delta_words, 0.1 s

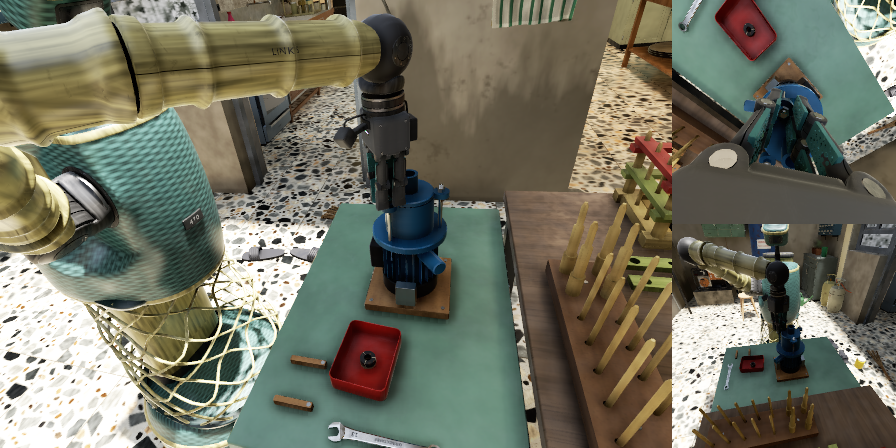R 47 331 553, -1 100 0, -23 0 97, 18. Camera 597, -7 57 82, 99 13 0

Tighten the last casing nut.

R right 1 ccw 27
